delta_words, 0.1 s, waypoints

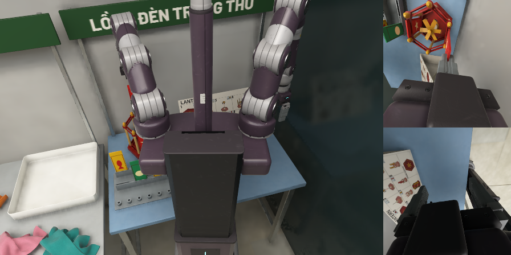R 333 761 886, 0 100 0, 34 0 -94, 94. L -341 775 1148, 0 100 0, -22 0 98, 3. Base. Camera 1140, -3 69 72, 100 5 0

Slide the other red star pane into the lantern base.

R near 1 L down 6 near 2 tipaway 0 close 3 B500500500
